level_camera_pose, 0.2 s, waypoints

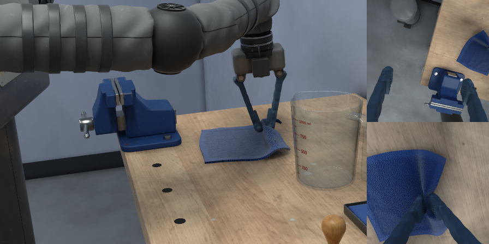R 139 412 1173, 6 100 4, 100 -6 0, 6. L -6 150 1418, 0 100 0, 29 0 -96, 124. Camera 1336, -2 32 95, 100 7 0
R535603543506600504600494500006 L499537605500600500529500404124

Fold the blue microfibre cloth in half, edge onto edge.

R524599543520598502598480500007
